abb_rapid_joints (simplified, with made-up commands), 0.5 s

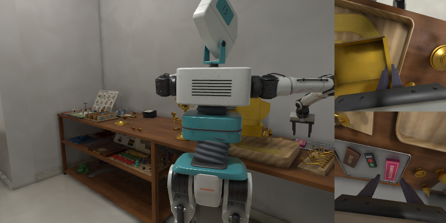R joints 98 73 -123 85 70 -41 48, 559 -554 86, 49 -20 -85, 37 93 0, 73. L joints 99 -5 -113 66 107 -72 63, 501 -60 125, 4 -1 -100, 6 100 0, 9. Torso joints 398. Base. Camera -1013 -67 483, 95 26 -17, 27 -96 0
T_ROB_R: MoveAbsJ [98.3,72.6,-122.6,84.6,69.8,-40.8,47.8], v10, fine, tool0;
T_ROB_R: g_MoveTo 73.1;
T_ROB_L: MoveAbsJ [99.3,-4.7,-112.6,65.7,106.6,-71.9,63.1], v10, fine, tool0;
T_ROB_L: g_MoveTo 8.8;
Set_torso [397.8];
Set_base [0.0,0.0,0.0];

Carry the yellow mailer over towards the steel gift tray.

T_ROB_R: MoveAbsJ [89.8,66.5,-122.6,75.5,71.5,-32.8,48.3], v150, fine, tool0;
T_ROB_L: MoveAbsJ [99.4,-4.5,-112.5,66.0,106.6,-71.7,63.2], v10, fine, tool0;
T_ROB_L: g_MoveTo 0.0;
